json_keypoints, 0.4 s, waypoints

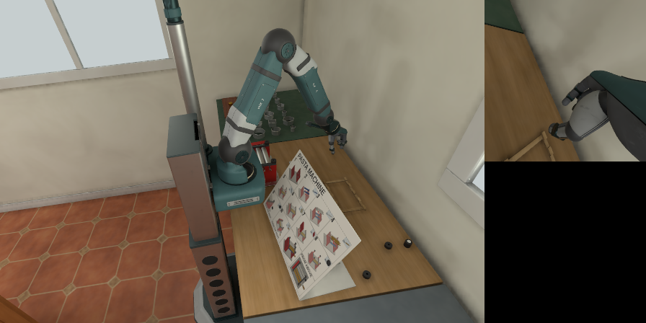R 531 149 152, 6 -10 -99, 91 42 1, 25, tips 15 19 124, 15 75 125, 6 44 74. Base. Camera -8 -718 865, 10 78 -62, 98 -18 -8
{"arm": {"points": [524.2, 161.0, 271.7, 511.0, 139.8, 152.2, 551.8, 158.8, 152.8], "thumb": [14.6, 19.2, 124.1], "index": [14.7, 74.7, 125.3], "middle": [6.3, 43.6, 74.2]}, "base": [0.0, 0.0, 0.000]}

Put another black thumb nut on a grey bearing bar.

{"arm": {"points": [564.8, 30.7, 238.7, 552.8, 0.3, 121.0, 596.4, 12.7, 122.1], "thumb": [14.7, 18.8, 124.1], "index": [14.5, 74.8, 125.2], "middle": [6.1, 43.7, 73.9]}}
